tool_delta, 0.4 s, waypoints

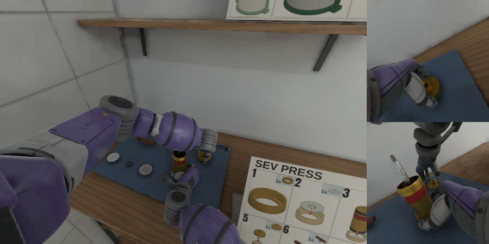R -12 546 400, -41 56 72, 87 0 49, 39, tips 15 11 124, 15 85 125, 7 45 62, -10 43 55. L 100 548 475, 0 100 0, -6 0 -100, 59, tips 15 -9 125, 24 -84 126, 6 -84 125, -10 -40 64. Base. Camera 573, 0 59 80, 100 0 0

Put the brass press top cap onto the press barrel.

R500500500500500500485t501527495i502472496m500499501r500500500 L501500483500500495484t501480498i499512499m500512498r500500495
